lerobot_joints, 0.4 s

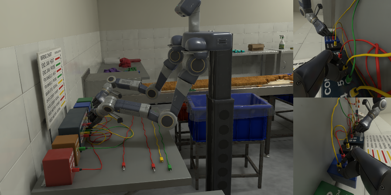R joints 30 40 -10 58 57 -79 -132, 631 -293 59, 69 1 -72, -5 100 -3, 1, tips 17 35 124, 16 58 125, 7 45 63, -10 43 56, -22 42 51. L joints 0 31 -16 71 43 -56 -102, 628 20 60, 71 -3 -70, 4 100 0, 2, tips 19 -34 124, 17 -57 126, 6 -45 63, -10 -43 56, -22 -42 51. Torso joints 646. Base. Camera 406 1492 589, -7 -97 -25, -100 8 -5
{"right_j1.pos": 30.2, "right_j2.pos": 39.6, "right_j3.pos": -10.3, "right_j4.pos": 58.4, "right_j5.pos": 57.1, "right_j6.pos": -79.2, "right_j7.pos": -131.5, "right_grip.pos": 1, "right_thumb_x.pos": 17.5, "right_thumb_y.pos": 35.1, "right_thumb_z.pos": 123.9, "right_index_x.pos": 15.7, "right_index_y.pos": 57.7, "right_index_z.pos": 125.4, "right_middle_x.pos": 6.7, "right_middle_y.pos": 45.2, "right_middle_z.pos": 62.6, "right_ring_x.pos": -9.9, "right_ring_y.pos": 43.2, "right_ring_z.pos": 56.1, "right_little_x.pos": -21.8, "right_little_y.pos": 41.9, "right_little_z.pos": 50.9, "left_j1.pos": 0.4, "left_j2.pos": 30.7, "left_j3.pos": -15.6, "left_j4.pos": 71.0, "left_j5.pos": 42.9, "left_j6.pos": -55.5, "left_j7.pos": -101.8, "left_grip.pos": 2, "left_thumb_x.pos": 18.8, "left_thumb_y.pos": -34.3, "left_thumb_z.pos": 124.0, "left_index_x.pos": 17.3, "left_index_y.pos": -57.0, "left_index_z.pos": 125.6, "left_middle_x.pos": 6.4, "left_middle_y.pos": -44.6, "left_middle_z.pos": 62.8, "left_ring_x.pos": -9.9, "left_ring_y.pos": -43.0, "left_ring_z.pos": 55.7, "left_little_x.pos": -21.9, "left_little_y.pos": -41.9, "left_little_z.pos": 50.8, "t1.pos": 646.2, "forward.pos": 0.0, "left.pos": 0.0, "turn_left.pos": 0.0}

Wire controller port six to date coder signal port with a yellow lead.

{"right_j1.pos": 30.7, "right_j2.pos": 38.3, "right_j3.pos": -10.2, "right_j4.pos": 60.9, "right_j5.pos": 56.9, "right_j6.pos": -79.6, "right_j7.pos": -131.1, "right_grip.pos": 7, "right_thumb_x.pos": 17.6, "right_thumb_y.pos": 30.7, "right_thumb_z.pos": 123.9, "right_index_x.pos": 15.7, "right_index_y.pos": 61.7, "right_index_z.pos": 125.5, "right_middle_x.pos": 6.6, "right_middle_y.pos": 45.3, "right_middle_z.pos": 62.5, "right_ring_x.pos": -10.1, "right_ring_y.pos": 43.5, "right_ring_z.pos": 55.9, "right_little_x.pos": -21.2, "right_little_y.pos": 41.0, "right_little_z.pos": 51.7, "left_j1.pos": 0.5, "left_j2.pos": 29.5, "left_j3.pos": -15.6, "left_j4.pos": 73.2, "left_j5.pos": 41.9, "left_j6.pos": -55.5, "left_j7.pos": -101.0, "left_grip.pos": 7, "left_thumb_x.pos": 19.0, "left_thumb_y.pos": -30.3, "left_thumb_z.pos": 123.9, "left_index_x.pos": 16.0, "left_index_y.pos": -61.4, "left_index_z.pos": 125.9, "left_middle_x.pos": 6.3, "left_middle_y.pos": -44.6, "left_middle_z.pos": 62.7, "left_ring_x.pos": -10.0, "left_ring_y.pos": -43.1, "left_ring_z.pos": 55.3, "left_little_x.pos": -21.5, "left_little_y.pos": -41.9, "left_little_z.pos": 50.9, "t1.pos": 646.2, "forward.pos": 0.5, "left.pos": 0.0, "turn_left.pos": 0.0}
